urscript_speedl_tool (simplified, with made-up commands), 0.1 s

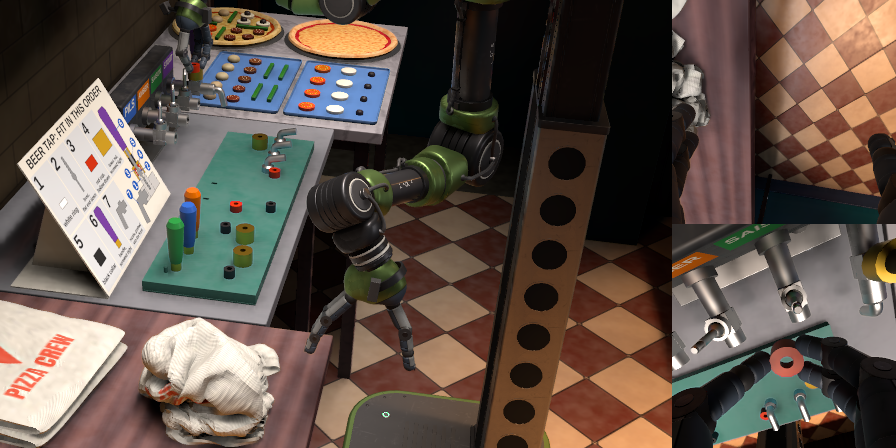R -273 804 2095, 1 100 0, 42 -1 91, 17, tips 0 -17 145, 12 17 146, -12 17 146. L 89 891 1180, -12 98 -15, 99 10 -13, 126, tips 0 75 145, 12 -74 147, -12 -74 147. Base. Camera 994, 3 50 87, 100 -6 0

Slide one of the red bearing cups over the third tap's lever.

right: speedl(in_tool([0.055, 0.028, 0.003, -0.05, 0.05, 0.07]), a=5)
right: rq_move(250)
right: set_thumb([0.000, 0.000, 0.000])
right: set_index([0.000, 0.000, 0.000])
right: set_middle([0.000, 0.000, 0.000])
left: speedl(in_tool([0.000, 0.000, 0.000, 0.00, 0.00, 0.00]), a=5)
left: rq_move(0)
left: set_thumb([0.000, 0.000, 0.000])
left: set_index([0.000, 0.000, 0.000])
left: set_middle([0.000, 0.000, 0.000])
set_base([0.000, 0.000, 0.00])
